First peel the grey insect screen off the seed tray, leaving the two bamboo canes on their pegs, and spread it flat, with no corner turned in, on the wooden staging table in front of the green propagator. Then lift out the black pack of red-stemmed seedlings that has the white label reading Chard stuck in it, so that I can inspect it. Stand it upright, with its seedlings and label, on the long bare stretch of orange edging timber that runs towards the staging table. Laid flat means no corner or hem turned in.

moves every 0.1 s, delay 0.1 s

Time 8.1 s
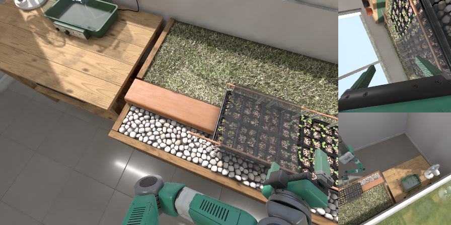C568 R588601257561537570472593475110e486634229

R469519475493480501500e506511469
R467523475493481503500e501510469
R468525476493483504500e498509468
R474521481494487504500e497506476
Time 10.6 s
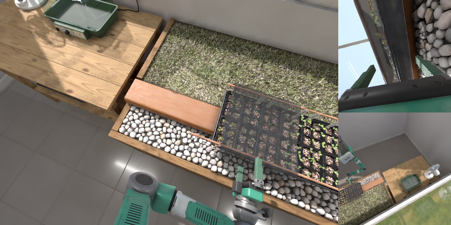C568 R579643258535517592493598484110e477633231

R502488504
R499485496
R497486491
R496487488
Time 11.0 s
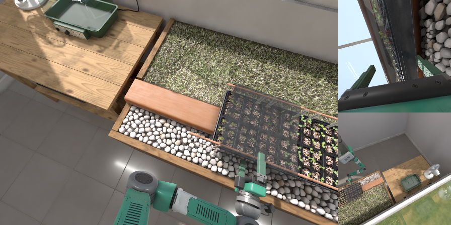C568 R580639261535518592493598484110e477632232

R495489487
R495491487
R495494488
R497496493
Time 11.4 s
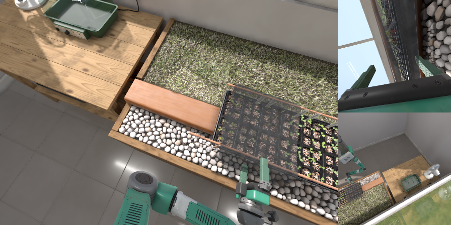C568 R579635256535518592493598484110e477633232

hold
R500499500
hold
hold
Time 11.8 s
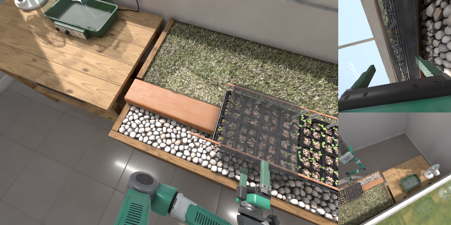C568 R578634254535517592493598484110e477633231

R500501500500500500460
R500502499500500500460
R500504498500500500460
R499505498500500500460
R499505498500500499460
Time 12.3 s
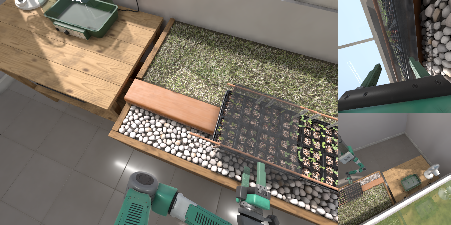C568 R578634254535517592493598484069e477633231

R499505498500500499460
R500505498500500500490
R500503499500500500495
hold
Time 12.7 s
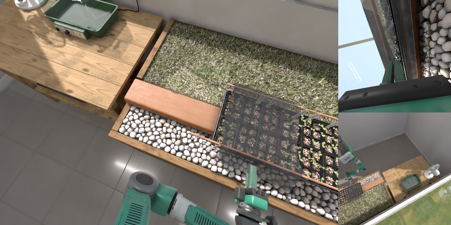C568 R578636253535517592494599484007e477633231

R500500500500500500495
hold
hold
hold
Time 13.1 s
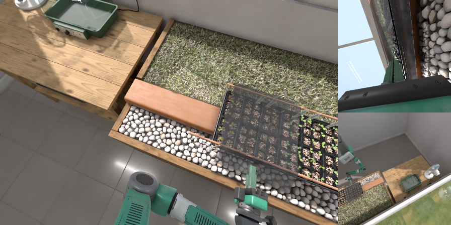C568 R578637253535517592494599484002e477633231

hold
R500491500498500501500
R500480500496500501500
R500470500494500502500
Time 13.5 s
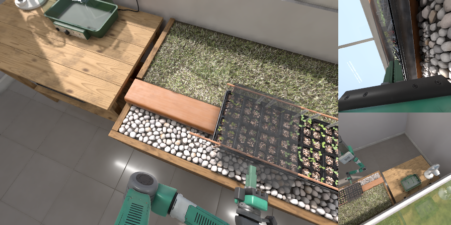C568 R578636253535518592494598483002e477633231

R500465500494500503500e507506489
R500461500494500503500e512508485
R501460501494500502500e516509482
R502459505494500502500
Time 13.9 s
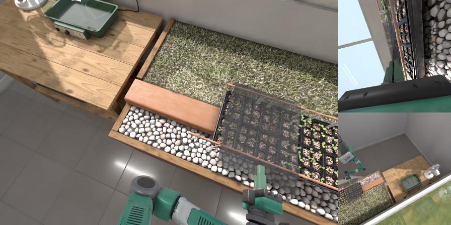C568 R578623253534527590490596475002e480635227

R504458510495500502500
R506456517496500502500e536500495
R508453522496500502500e540487521
R510451525497500501500e543480532
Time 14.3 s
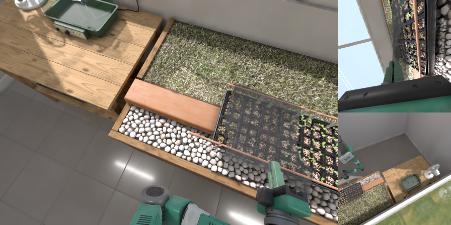C568 R579606256533535587487594467002e491637221

R511450526497500501500e544477528
R510451524497500501500e544477521
R510450525497500501500e544474519
R509451525497500501500e542471519
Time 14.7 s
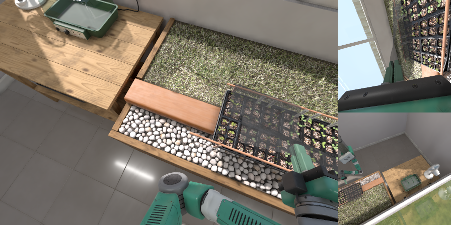C568 R583587266533540585485592463002e508628232

R509451525496499501500e544470511
R510449526496499501500e550470498
R510448526496500501500e554469488
R510447526497500501500e555464486
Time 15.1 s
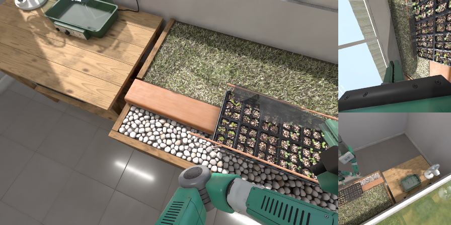C568 R586568276532546583484589458002e526617237

R510448526497500501500e550458490
R510447527497499501500e545451495
R509446527497499501500e540447496
R507448528497498502500e537445492
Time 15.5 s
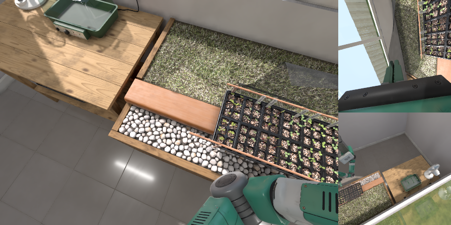C568 R590548286532551580482586452002e547600233

R504455528497498502500e531448490
R494475528497495501500e521464489
R483497528497492501500e512484488
R472522525498489501500e505508483
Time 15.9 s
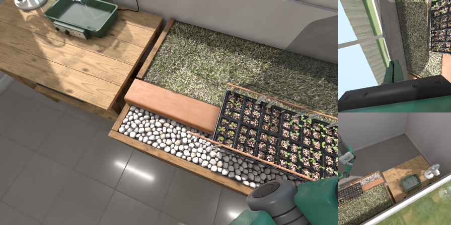C568 R592531296529556578481583447002e559581230

R466538522498488501500e502522476
R462548519498487501500e499529473
R461550517498486501500e493532482
R460549517499486501500e486534493
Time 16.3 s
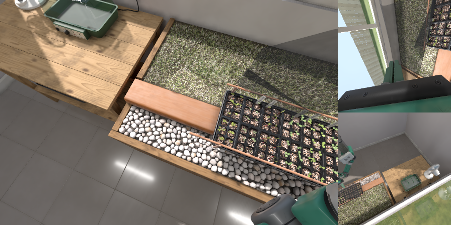C568 R581543304518560578488580441002e561586222

R458546518498486501500
R454541519498485501500
R451534521497485500500
R446525522497485500500
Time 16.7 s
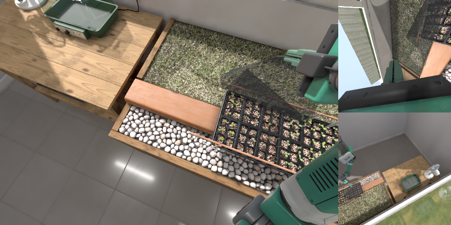C568 R565561311503562578499578438002e555599220

R443516522497484499500e489506516
R442508521497484499500e492498519
R440503521496484498500e493493523
R440500521496485498500e492490527
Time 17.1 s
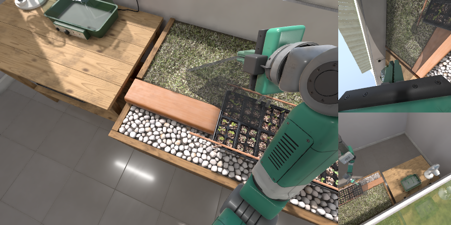C568 R543569319488565575513576436002e549602227

R440499521497485498500e490489528
R441499521497485498500e489488529
R441499521497485498500e488487529
R440499521497484498500e486485530
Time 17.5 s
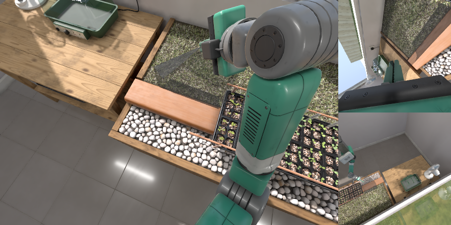C568 R519569327476569568528572436002e546598237

R441498521497484498500e484485530
R441498520497485499500e482484531
R441499520497485499500e480483531
R441499520497485498500
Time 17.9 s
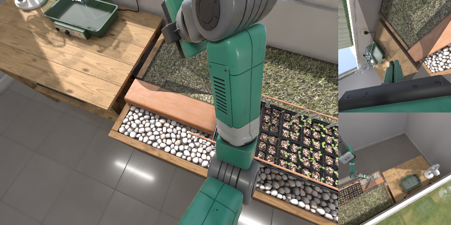C568 R496568335465573558543568441002e539591249

R441499521497485498500
R442499520497485498500
R442499520498485498500
R443498519498485498500e469477527
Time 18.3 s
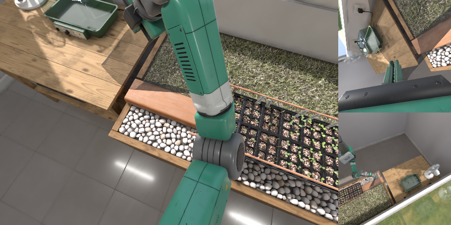C568 R473568342456577547556564448002e529584262

R442498520497485498500e466474526
R443498520497485498500e462473525
R443499520497485499500e459472523
R447499518498487499500
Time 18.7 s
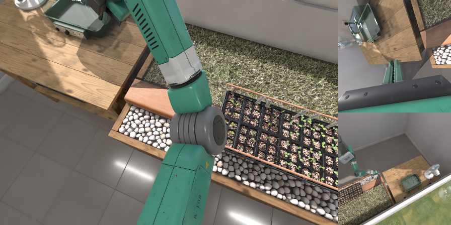C568 R450568350450580533568560458002e515574272

R453499517498488499500
R464499512499491499500
R475499509499494499500
R488499505500497499500
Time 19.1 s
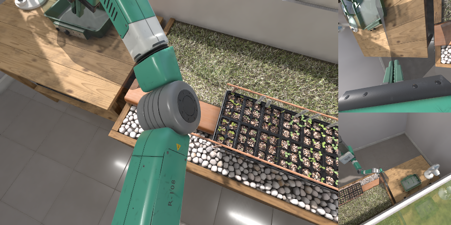C568 R431567356446582522575558469002e499564278

R496500502
hold
hold
hold
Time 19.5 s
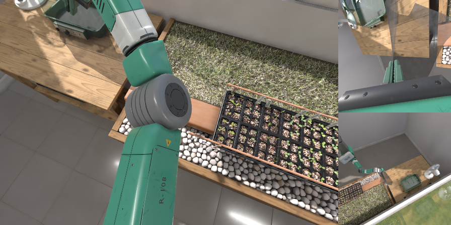C568 R428567357447582520577557471002e496562279

hold
hold
hold
hold
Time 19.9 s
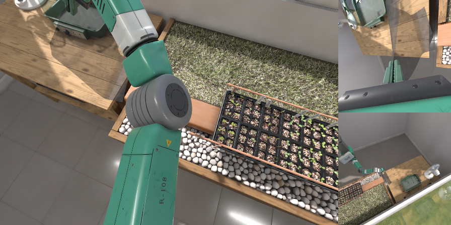C568 R428567357447582520577557471002e496562279

hold
R500499500
R500494500e501493500
R500485500e501484500
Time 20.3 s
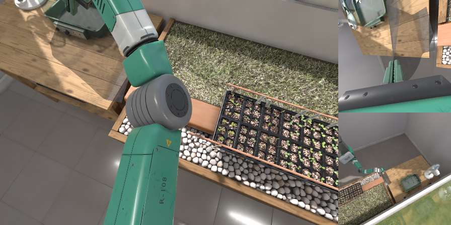C568 R428567357447582520577557471002e496562279

R500477500e500477500
R500471500e499473500
R500470500e499472500
R500472500e500473500
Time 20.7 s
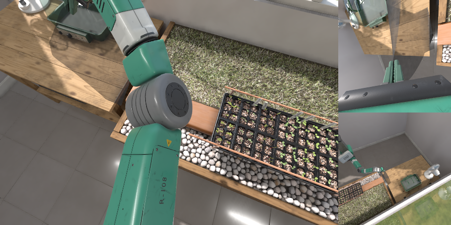C568 R428566357447582520577557471002e496561279

R500476500e500476500
R500478500e500478500
R500480500e500480500
R500484500e500483500
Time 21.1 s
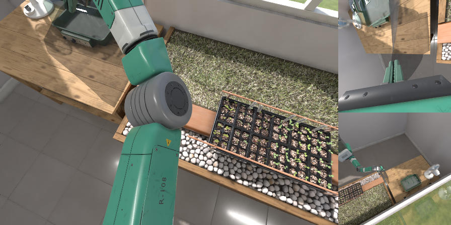C568 R428565357447582520577557470002e496560279

R500491500e501489499
hold
hold
hold
